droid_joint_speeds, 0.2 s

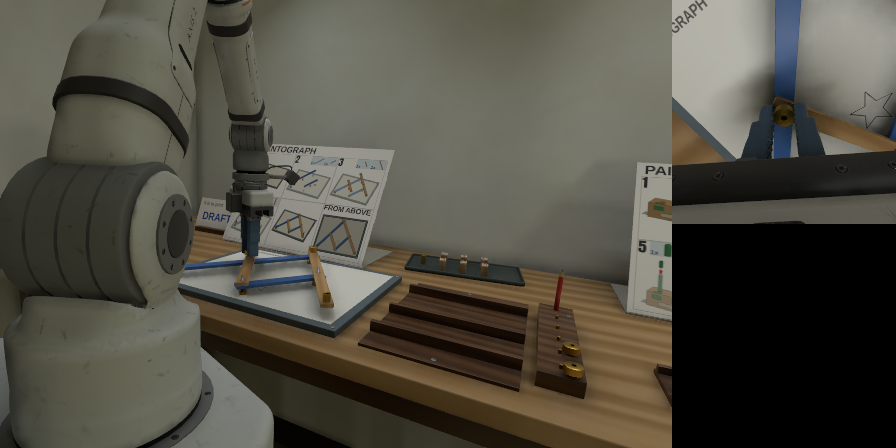R joints -44 23 117 0 40 52, 388 317 834, 0 0 -100, -14 -99 0, 19. Torso joints 394. Camera -25 -360 1038, 68 71 -18, 73 -68 5

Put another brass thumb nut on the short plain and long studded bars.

[0.00, 0.00, 0.00, -0.01, 0.01, 2.25, 0.90, 0.000]
